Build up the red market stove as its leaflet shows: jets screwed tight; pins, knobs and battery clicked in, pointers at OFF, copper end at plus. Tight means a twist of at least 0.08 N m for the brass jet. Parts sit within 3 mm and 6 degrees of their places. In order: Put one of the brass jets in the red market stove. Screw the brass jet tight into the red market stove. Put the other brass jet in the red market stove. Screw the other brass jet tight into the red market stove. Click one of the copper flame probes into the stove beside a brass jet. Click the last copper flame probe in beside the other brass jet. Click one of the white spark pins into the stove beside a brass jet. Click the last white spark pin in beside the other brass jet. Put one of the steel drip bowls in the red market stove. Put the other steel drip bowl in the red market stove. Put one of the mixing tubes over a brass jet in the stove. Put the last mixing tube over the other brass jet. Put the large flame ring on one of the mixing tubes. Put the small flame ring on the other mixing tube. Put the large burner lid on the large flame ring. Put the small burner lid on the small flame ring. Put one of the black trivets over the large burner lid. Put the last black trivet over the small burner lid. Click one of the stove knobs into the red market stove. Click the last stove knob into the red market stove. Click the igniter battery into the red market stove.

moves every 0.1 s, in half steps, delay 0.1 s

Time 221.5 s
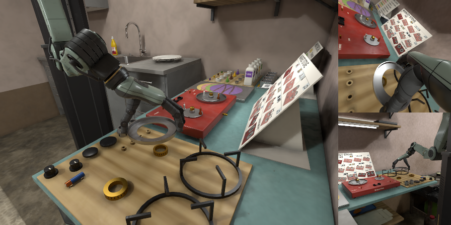C525 R489566364503600500599497516115t519475641i528636643m505637644r484632642e405520420

R559492592500502500500
R559492592501502498500
R558492590501502498500
R558492592503504499500
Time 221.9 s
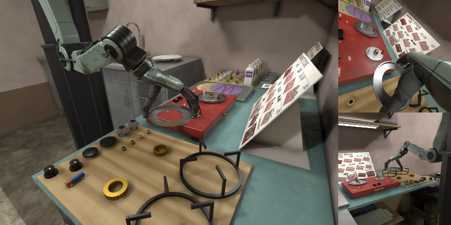C525 R502565384502600500599498514115t519475641i528636643m505637644r484632642e407523429

R558492592
R558492592501502498500
R555492586
R549494578501502498500
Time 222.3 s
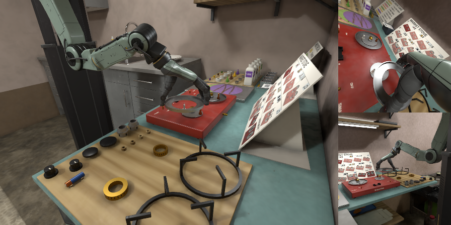C525 R515563404502600500599498512115t519475641i528636643m505637644r484632642e410523436

R539508560
R524522540
R513526519
R504524506
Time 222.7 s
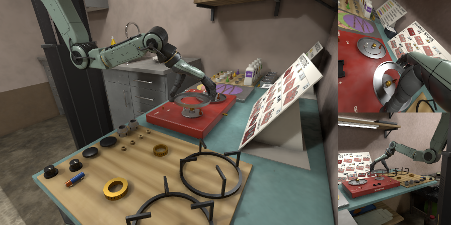C525 R522566416503600500599497511115t519475641i528636643m505637644r484632642e413523440

hold
R498504499
hold
hold
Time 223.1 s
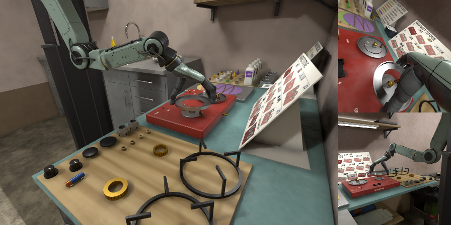C525 R522569416503600500599497511115t519475641i528636643m505637644r484632642e412523440

Rt498514504i498492503m501493502r500495502
hold
R500498500
Ri499492503m501493501r501493502
hold
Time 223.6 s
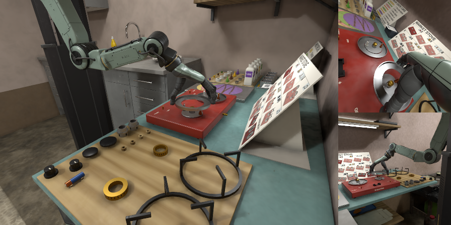C525 R522569416503600500599497511115t520476641i527636643m505637644r484633643e412523440

hold
R497506501498502499500
R497514501
R497522501
R500528500
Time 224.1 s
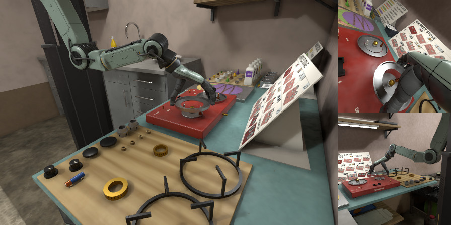C525 R522571416504600499599497510115t520475641i527636643m505637644r484632643e411523441

R500528500
R500520500
R497514501
R499512502
